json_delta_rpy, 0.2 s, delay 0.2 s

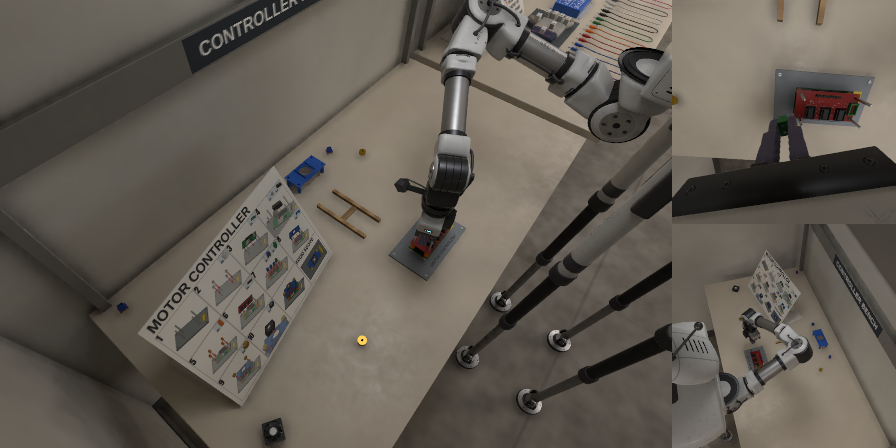R 436 387 130, 0 0 -100, 31 -95 0, 12. Base. Camera 302 909 900, 34 -45 -83, -78 -63 2

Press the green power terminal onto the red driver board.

{"arm": {"position": {"x": 1.7, "y": -45.5, "z": 4.8}, "rotation": {"roll": -0.3, "pitch": 0.1, "yaw": -5.7}, "grip": 0.00}}
